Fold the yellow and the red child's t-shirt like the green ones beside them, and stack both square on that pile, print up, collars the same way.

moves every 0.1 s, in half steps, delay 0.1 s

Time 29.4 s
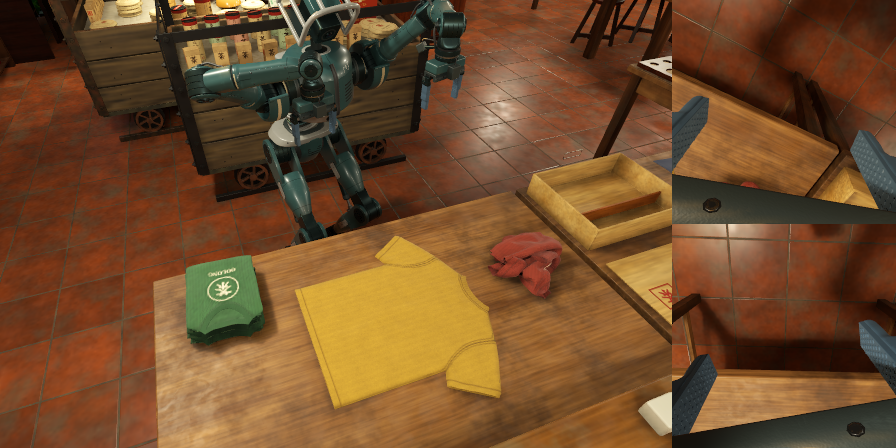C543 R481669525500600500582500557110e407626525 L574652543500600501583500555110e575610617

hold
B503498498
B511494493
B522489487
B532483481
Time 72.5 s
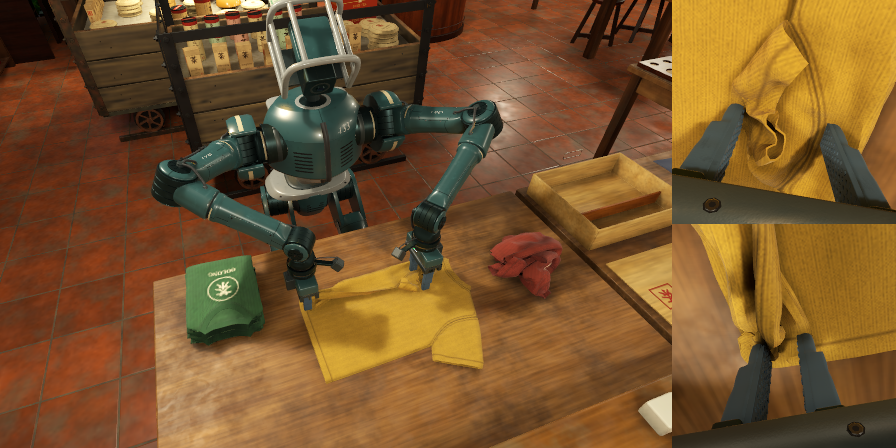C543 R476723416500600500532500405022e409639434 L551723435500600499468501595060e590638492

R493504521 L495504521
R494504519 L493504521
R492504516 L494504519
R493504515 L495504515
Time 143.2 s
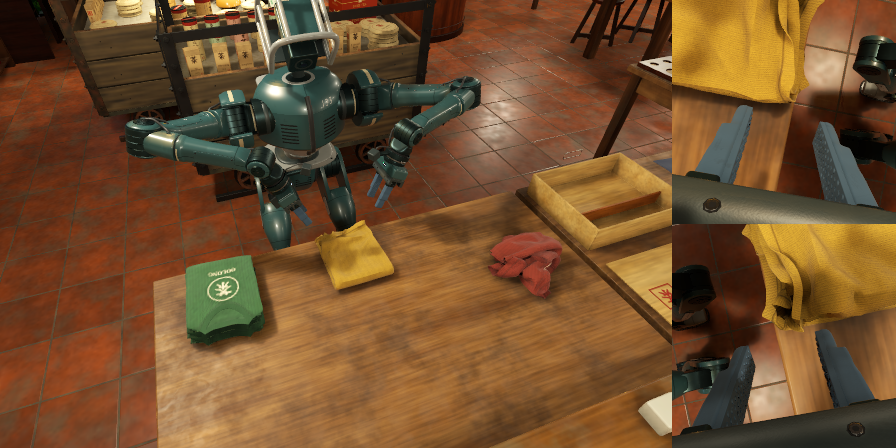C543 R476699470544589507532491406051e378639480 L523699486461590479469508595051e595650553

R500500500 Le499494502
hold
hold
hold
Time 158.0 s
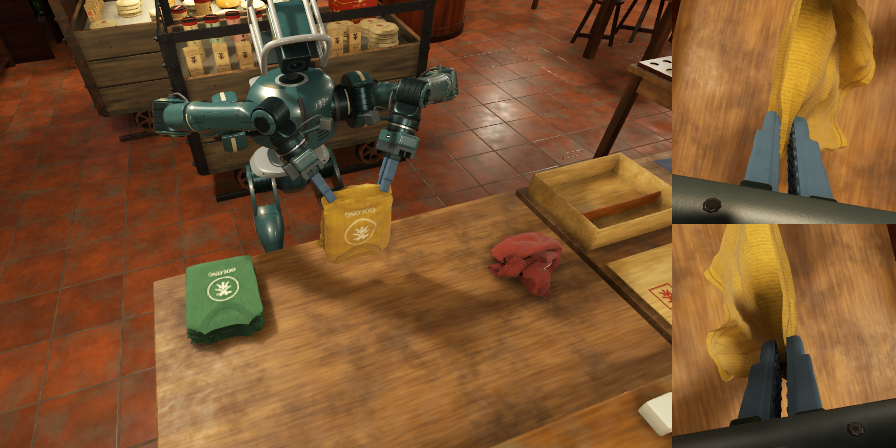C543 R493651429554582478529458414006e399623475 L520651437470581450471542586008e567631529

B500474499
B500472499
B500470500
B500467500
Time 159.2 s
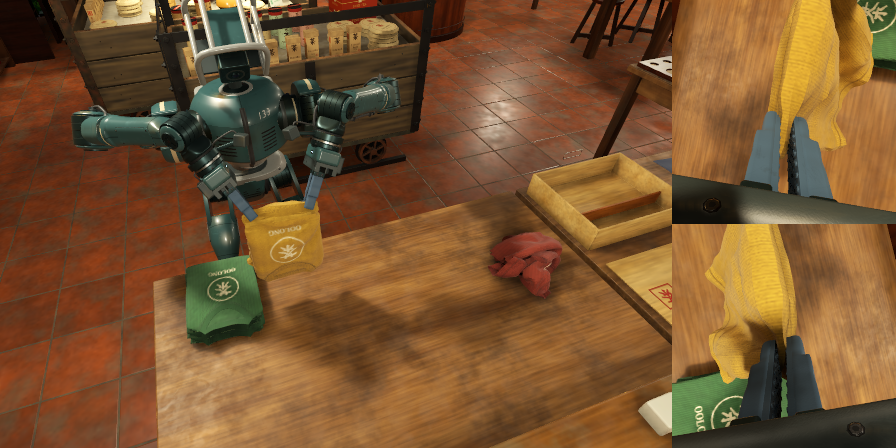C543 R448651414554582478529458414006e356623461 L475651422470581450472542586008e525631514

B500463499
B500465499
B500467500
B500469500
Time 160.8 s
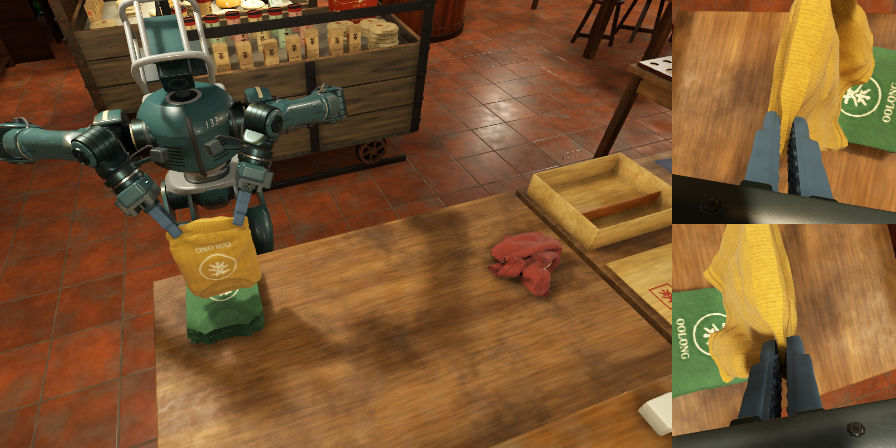C543 R418651404554582478528458414006e324623451 L445651412470581450472542586008e493631504

hold
hold
hold
hold
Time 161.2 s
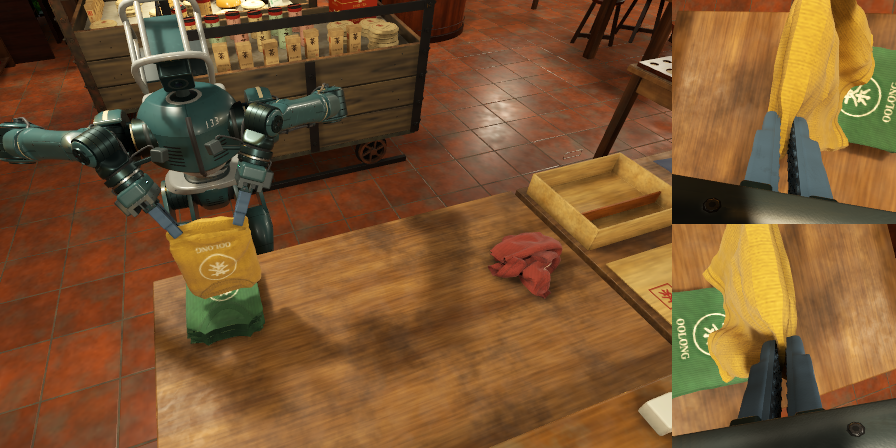C543 R418651404554582478528458414006e324623451 L445651412470581450472542586008e493631504

hold
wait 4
R502500488 L502500488
R502500475498500499500 L502500475498500499500
R502504463496500499500 L502502461496500499500
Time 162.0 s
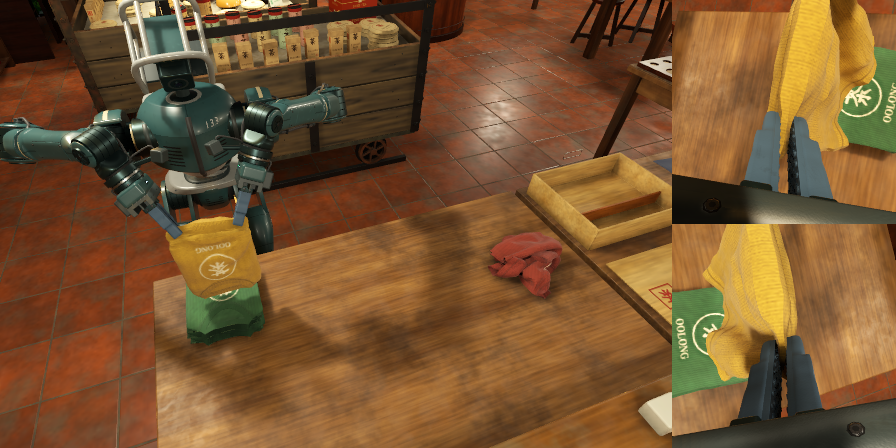C543 R418651402554581478528458414006e325624450 L445651410470581450472542586008e491631502

R502504454494500498500 L505504453494500498500
R504504449494500498500 L504506449
R505506447494500498500 L504508449494498498500
R506508451494500498500 L506508451494498498500
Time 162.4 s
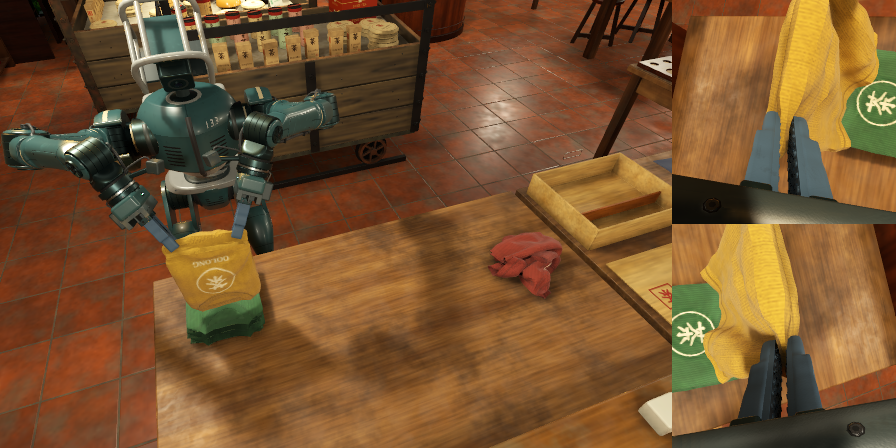C543 R419652391554580475528454416006e330627448 L446653399471580447472545585008e485633495

R506508458494500498500 L506510456494500498500
R504510463494500498500 L504510461494500498500
R504512468494500498500 L504512468494498498500
R504514474494500498500 L506512475494498498500
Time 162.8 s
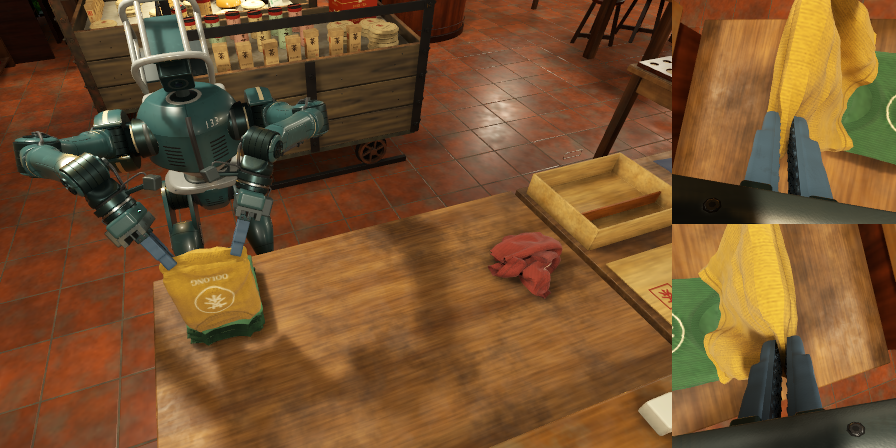C543 R420654384555579473528451417006e335631446 L447655392472579445472548583008e480635491

R505516478 L507516479
R504522482496500499500 L506522481496500499500
R503528484 L504528482496500499500
R503530486496502499500 L503532484496500499500
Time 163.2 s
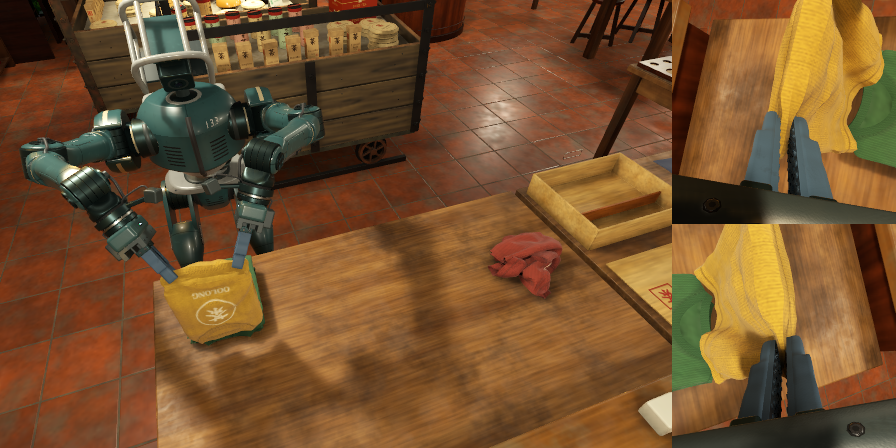C543 R421658379556577470528449419006e336634445 L448659387473577443472551582008e479638489

R504530489 L502530488
R503526491498500499500 L503526491498500499500
R501522492496500499500 L504520495496500499500
R498514499 L502514501
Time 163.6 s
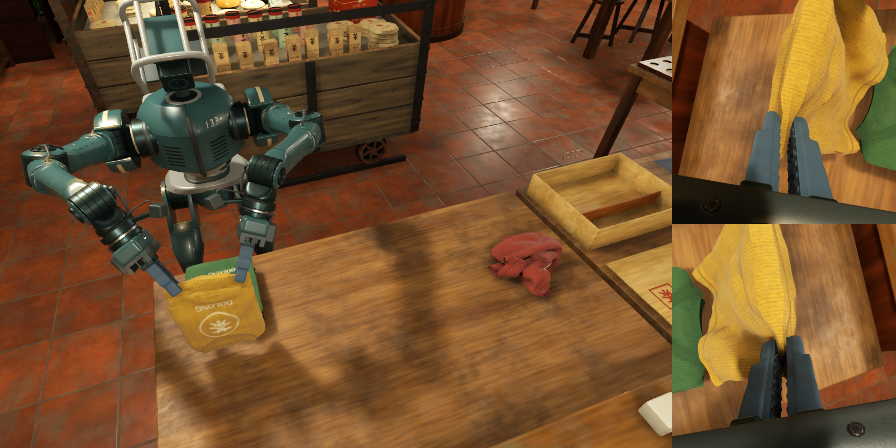C543 R422665377557576469527447420006e336636444 L449666384473576441473553581008e480641488

R498506506498500499500 L501508504
R496502511498500499500 L496504511498500499500
R494502517 L494502517496500499500
R492500523496500499500 L492500525
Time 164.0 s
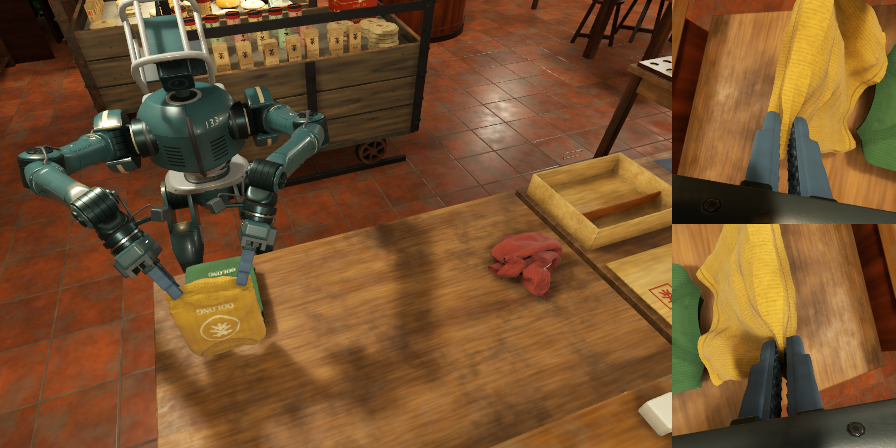C543 R421666379557576468527446420006e332636444 L448667386473576440473554580008e483641490

R491502528e468484508 L491500528499500497500
R489502532498500499500 L492502531498500499500
R489500534498500499500 L491502533498500499500
R489500534 L491502535498500499500e525486525
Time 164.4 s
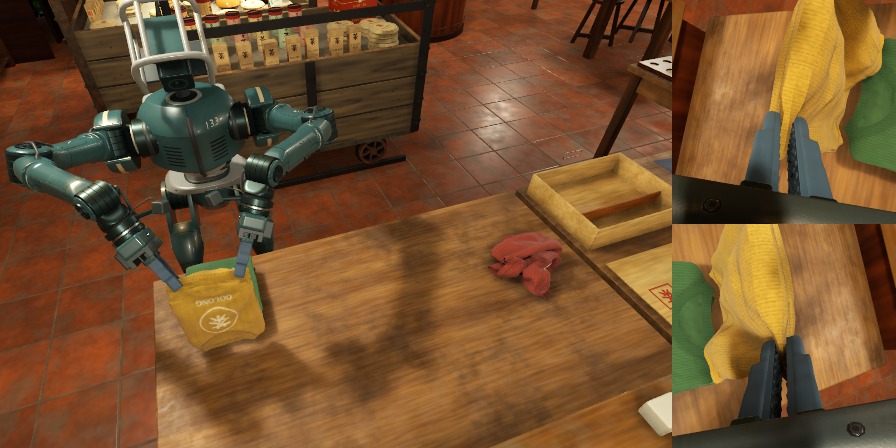C543 R419666385557575466526444421006e325633446 L447667392474575439473555579008e489640495

R487502534498500499500 L488500536498500499500
R489502534 L489502534498500499500
R489504532498500499500 L489504532498500499500
R491502527496500499500 L491504528498500499500
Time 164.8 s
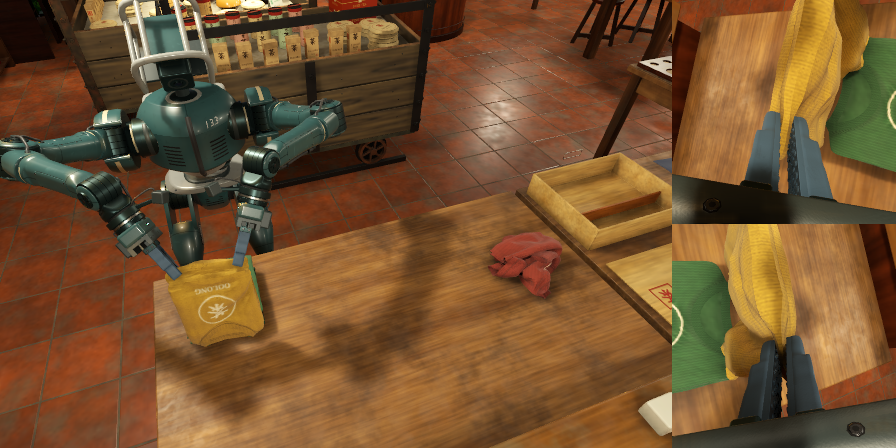C543 R416667393558574465526443422006e318631448 L444668401474574438474557578008e494638500

R492504525 L494504525498500499500
R494508523498500499500 L492506523496500499500
R495510522496500499500 L493510521
R493512521496500499500 L493514521496500499500
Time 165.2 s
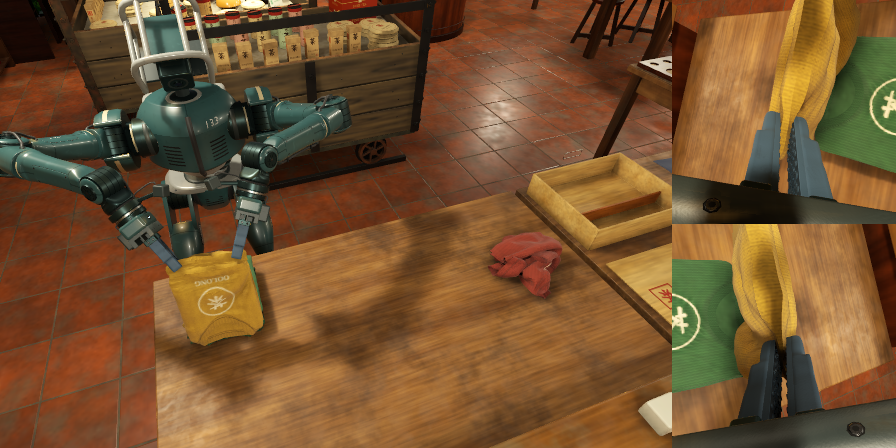C543 R415668398559573464525441423006e314630449 L442669406475573436474559577008e497638504

R493516521496500499500 L496516520497500497500
R493518521496500501500 L496516520496500499500
R494520519496500499500 L496520520496500499500
R494522519496500499500 L496524520496500499500
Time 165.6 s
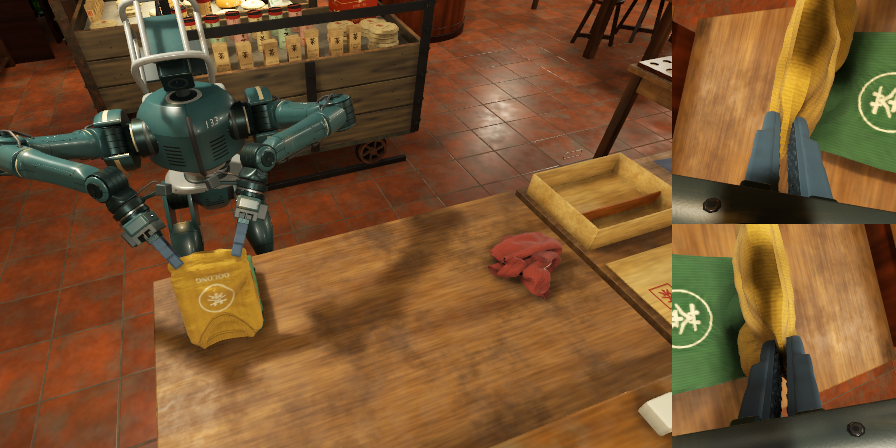C543 R413672403559571462525439425006e310629450 L441673411476571434475561575008e499638507

R494522517496500499500 L494524517496500499500
R495522515496500499500 L495522515496500499500
R497522514496500499500e494496506 L495522515496500499500
R498518512496500499500 L498518512e504498508
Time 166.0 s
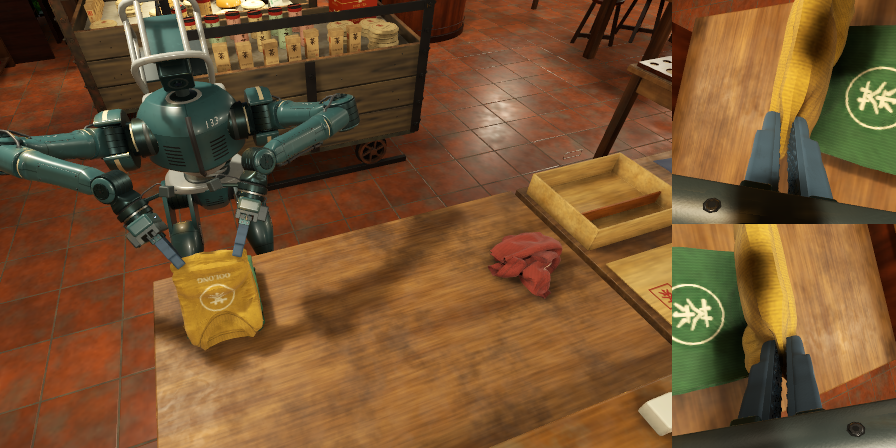C543 R412677406560569460524437427006e308629451 L440678414476569432475563573008e502640509

R499512510 L499512508498500499500
R496506505 L499504504
R497504501
hold
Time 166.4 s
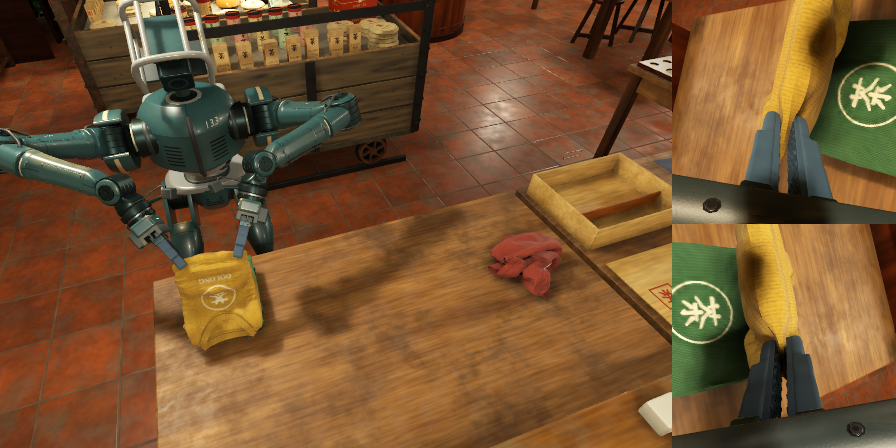C543 R412679408560569460524436427006e308629452 L439680415476569431475564573008e502639509

hold
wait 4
L499500502
hold
hold
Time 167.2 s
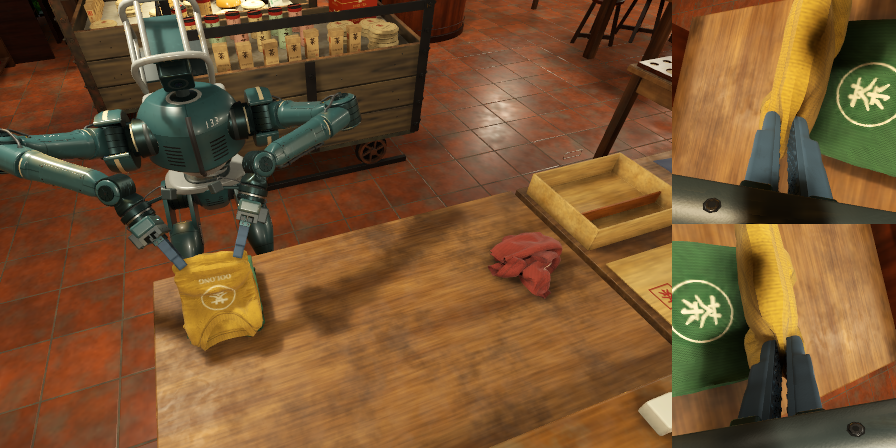C543 R412679408560569460524436427006e308629452 L439680415476569432475564573008e502639510

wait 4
R499504504498500499500 L501504504498500499500
R497510509496500499500 L499508510496500499500
R495514515494500498500 L497514516495500496500
R496518520494500498500 L494518519495500496500
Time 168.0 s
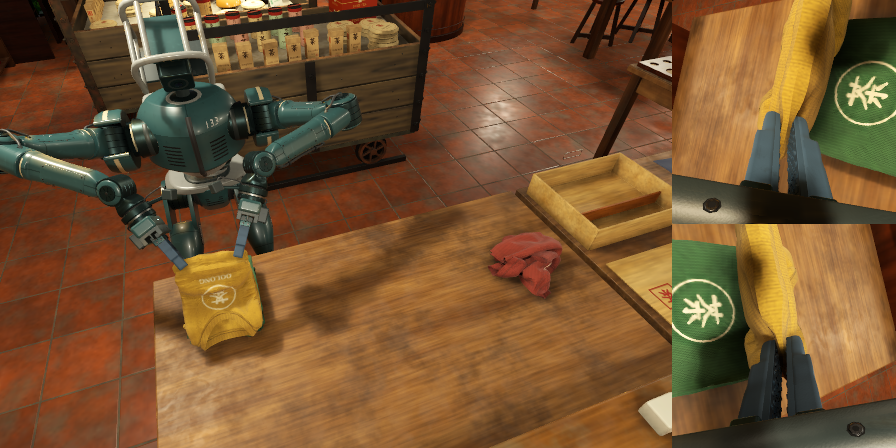C543 R411681410561568458524434429006e307629452 L439681417477568430476566571008e503640511

R495522522494502498500 L495520522494500498500
R492524523492502497500 L495522522494500498500
R492524525492500497500 L495522522492500497500
R492522523492500497500 L495522522492500497500
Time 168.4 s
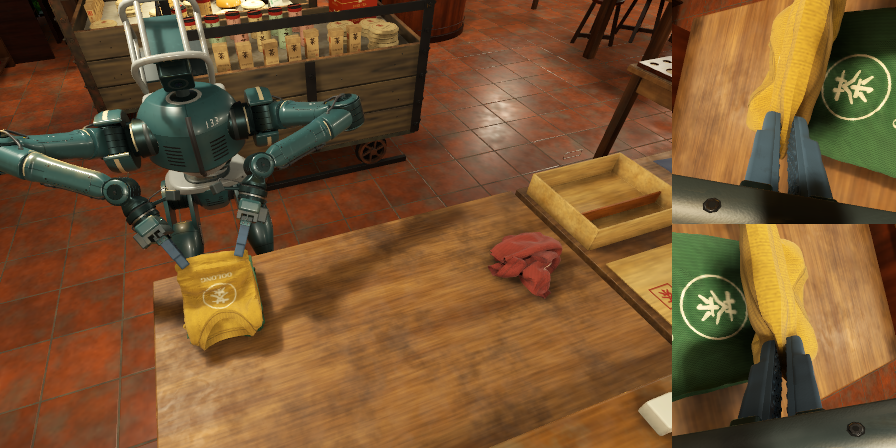C543 R410685414561565455523431431006e304631452 L438685421478565428477569569008e505642512

R495522522492500499500 L494522523492500497500
R495522522494500498500 L495522522494498498500
R493524521494500498500 L496520520494498498500
R493522521492500497500 L494522519492500497500
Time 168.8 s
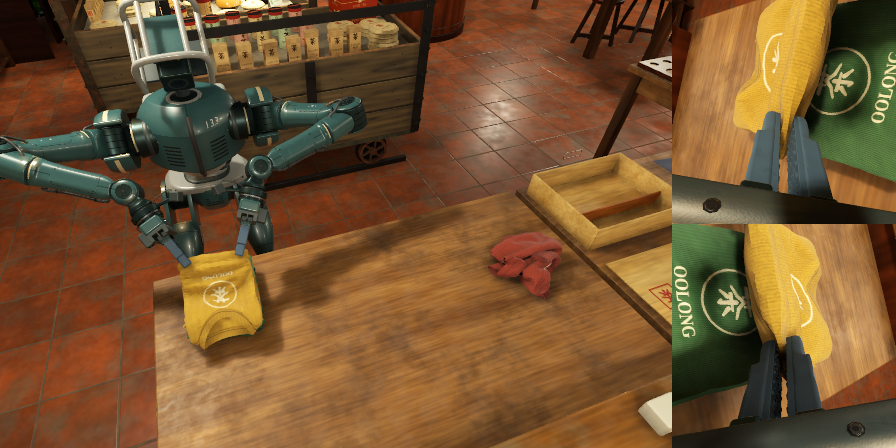C543 R409691420563561452521427435006e302635451 L436691427479562424478573565008e507646514

R494522519492500497500 L494522519492500497500
R494522519494500498500 L496522520494500498500
R494522519494500498500 L496522520494500498497
R496522520494500498500 L496522520494500498500
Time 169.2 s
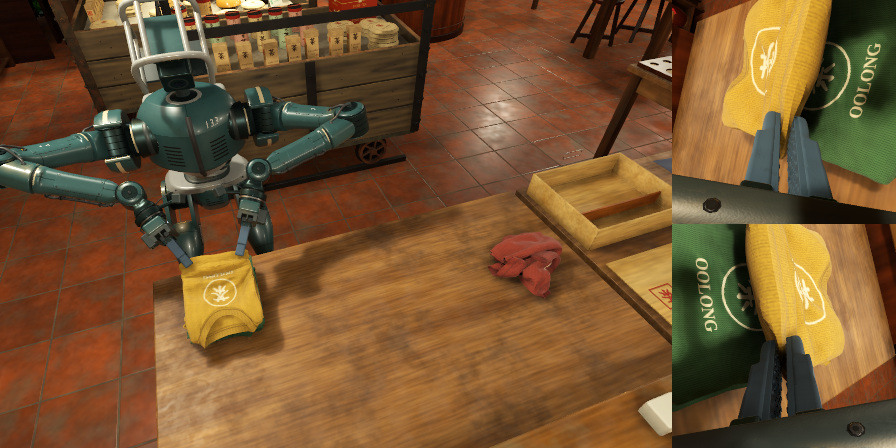C543 R407695424564558449521424438006e301641450 L435695431480558421479576562008e508650514

R496524520494500498500 L496522518494500498500
R494522517494500498500e497518495 L496522518495500496500
R494522517494500500500 L494522517495500496500
R494522517494502500500 L494522517494500498500
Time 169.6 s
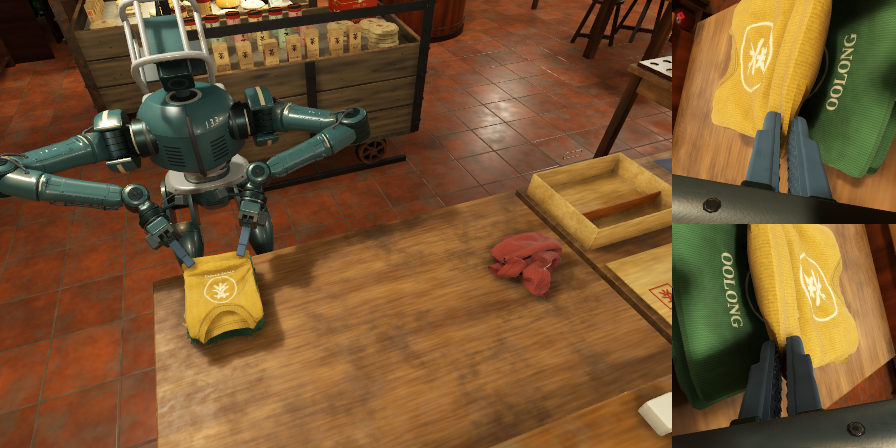C543 R406700428564555447520421442006e300645448 L434700435481555419481579558008e509655515

R495522515494500498500 L497522516494500498500e504516501
R496518513494500498500 L497518514494500498500e502512501
R494514511494500498500 L496514511494500498500
R497510509 L499512508
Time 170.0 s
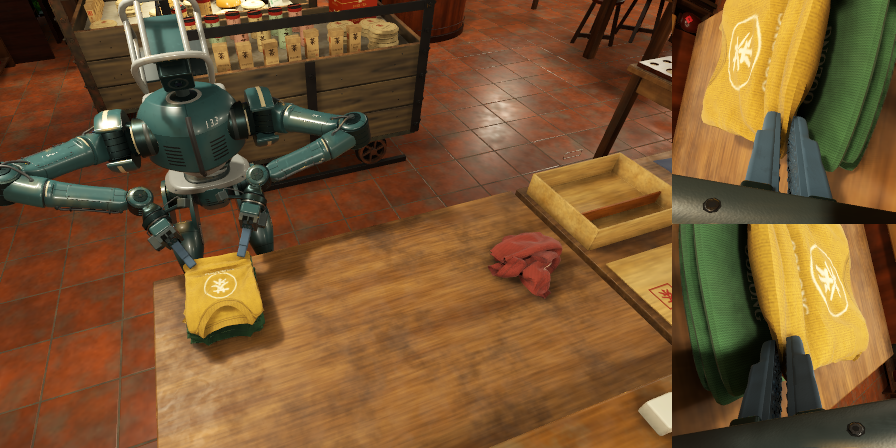C543 R405704431565552445518419445006e300650447 L433704438481552417482581555008e510658515

R499504504
hold
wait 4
R499500502
hold
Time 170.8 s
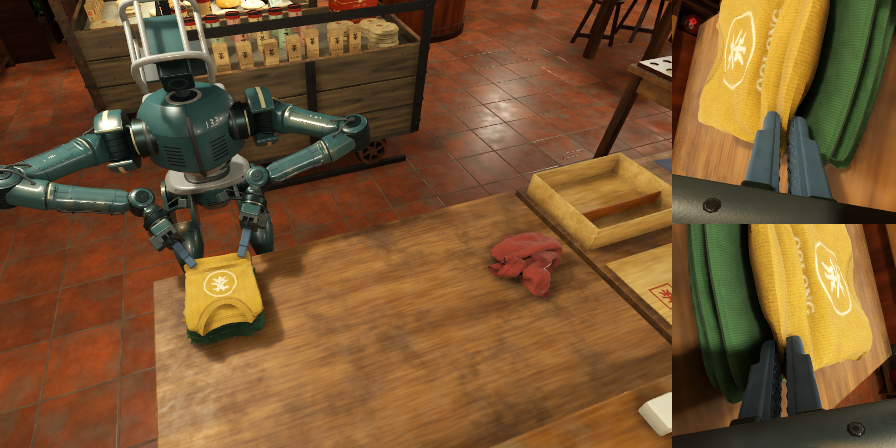C543 R405705432565552444518418446006e300651447 L433705439482552416482582555008e510659515

hold
hold
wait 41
R499502502 L499502504
R498502506 L498502506
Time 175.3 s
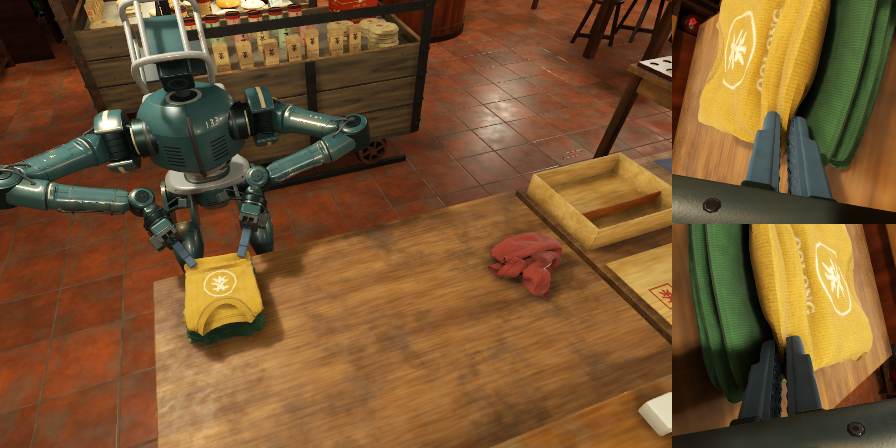C543 R405705432565552444518418446006e300651447 L433705439482552416482582555008e510659515

R497502509 L497502508
R496500511 L496502511
R496502513 L496502513
R496502513 L496502513
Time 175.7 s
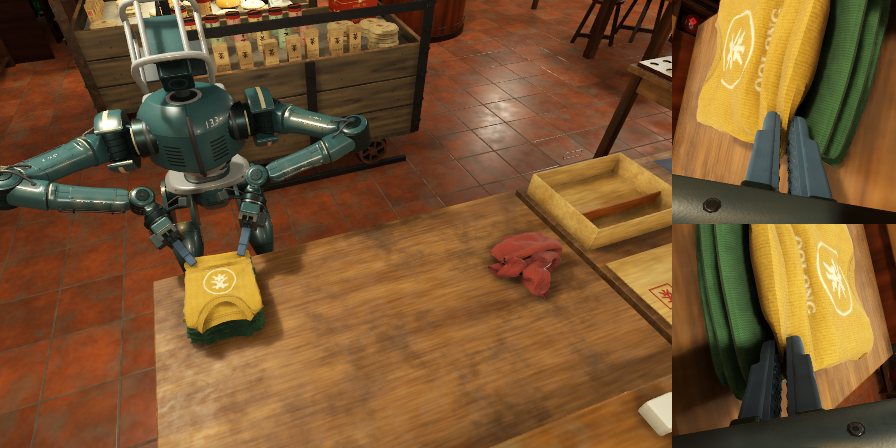C543 R405705434565552444518418446006e300651447 L432705441482552416482582554008e510660515

R494502511 L496502513
R496502511 L496502511
R497502509 L497502509
R497500508 L497502508
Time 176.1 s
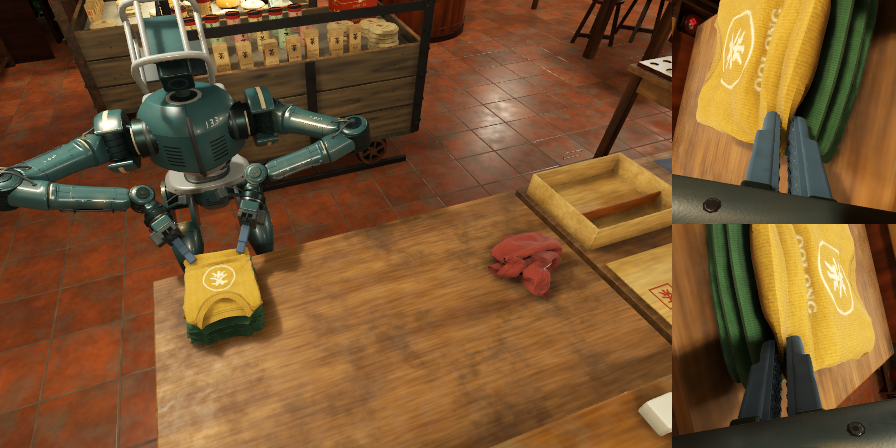C543 R404706437565551444518418446006e300652447 L431705443482551416482582554008e510660515

hold
hold
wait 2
R501498498500500500504 L503500499500500500505
R501496498 L503496497
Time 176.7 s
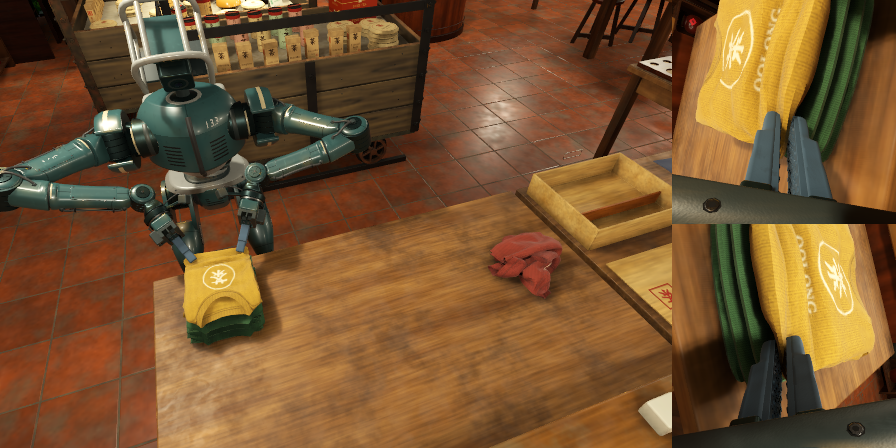C543 R404705437565552444518418445010e300652447 L431705444481552416482582554013e510660515

R501494496500500500506 L501494496502498501505
R501494496502500501500 L501492496
R501494496502500501507 L501494498502500501507
R501494498 L501494498
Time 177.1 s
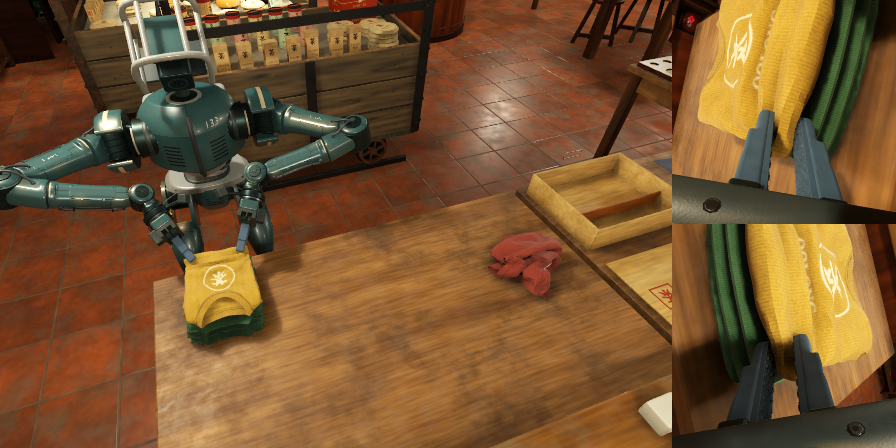C543 R404704436565552445519419445023e300651447 L432704443482553417481581555024e510659515

R500496500502500501503
R498498499e501488503 L500496500502500501500
R494498500502500501500 L503498503
R487498500504500501500 L510500508504500501500
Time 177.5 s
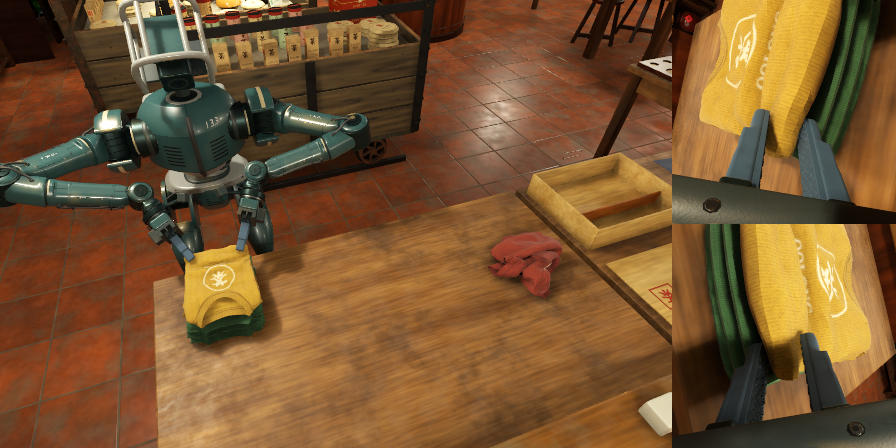C543 R403703436565554446519420444026e299649448 L432704443482554418481580556024e510658516

R479500499 L516500514504500501503
R473500499504500501500 L524498516504500501500
R466500499504500501500e459510522 L528500518504500501500e517490544
R465500499504500501500e453518527 L530500518504500501497
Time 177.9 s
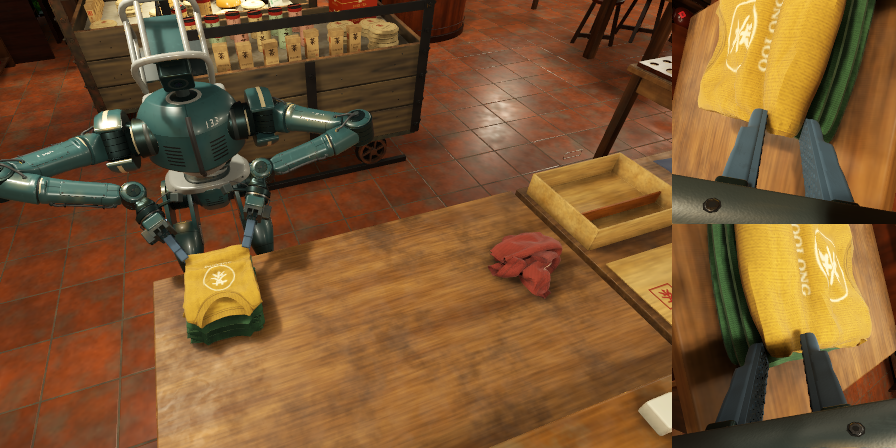C543 R397703436564556447520421441026e292650452 L438703447481556419480578559027e513657523

R463502496504500501500e454516529 L530500518504500501500
R466502495506500502500e463506530 L531500515506500502500
R471498492507502504504 L529500514508500501506
R473492491512504508500 L526494511513498500500
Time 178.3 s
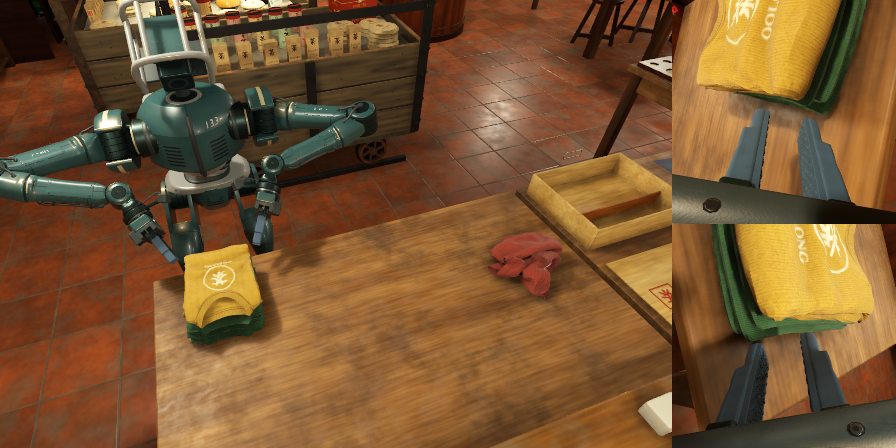C543 R390703435562560449521425438030e283651458 L444703450481560422480575563024e517656532

R475486492515504511507 L525486508519494500510
R476478490516506514500 L525476506523494499500
R476468490518506515503 L525468508523494499513
R476458490518506515500 L523458508523494501500
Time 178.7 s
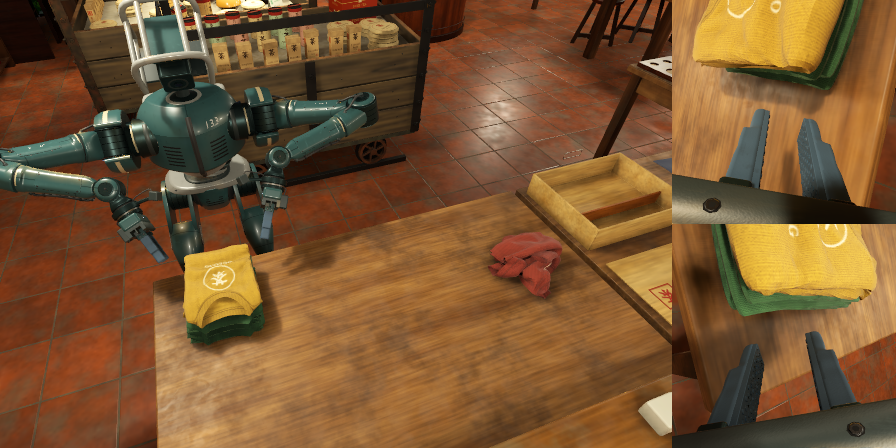C543 R385699433555570454525434429037e281644462 L449698452484570431477566572032e516650536

R478452489518506515504 L523452508523494501509
R478446489518506515500 L523446508523494499500
R480442489519504513503e506464513 L523444508523494499503e491462503
R480442489519504513500 L521442507521494501500e489464501
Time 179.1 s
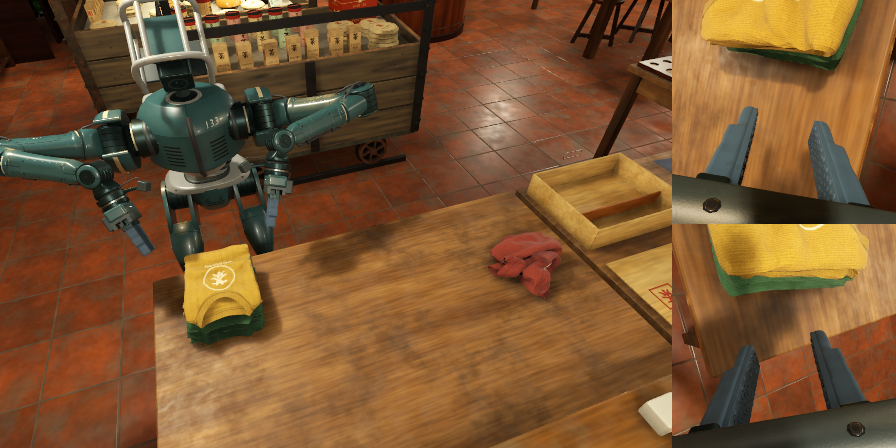C543 R380685429544582463528448419044e282637465 L455685453487582444473551582044e515642537

R483446488517506512500 L519444506519496500500e491472497
R488454492514504509500 L515454505517498499500e491476495
R490466492509502505500 L509466503513498500500
R495482496505502504500 L506482502
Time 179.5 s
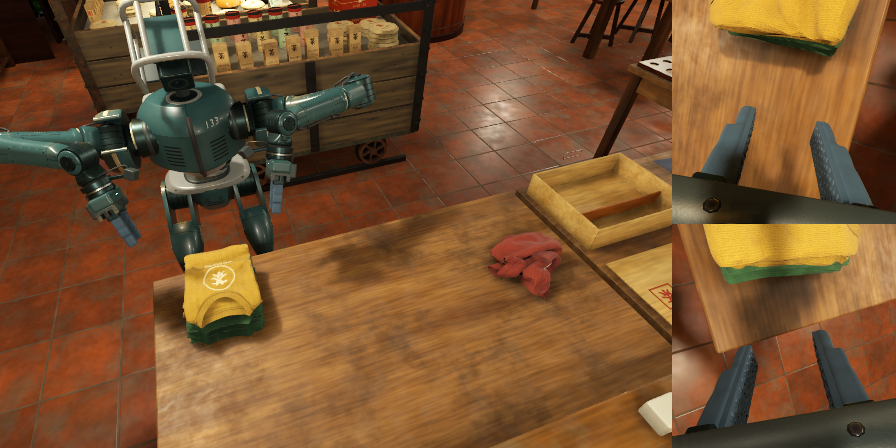C543 R377677427539587469529457415044e284632466 L457677454488587453472543586044e513637536

hold
hold
hold
R498500499
hold
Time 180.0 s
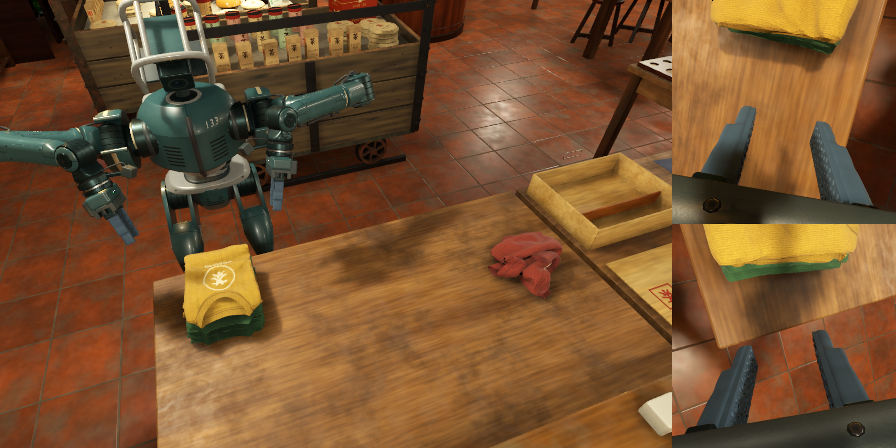C543 R377676427537588470529458414044e284632465 L458676454488588453472542586044e513637536

B500501500
B501503500
B501505500
B502508500
B503511500
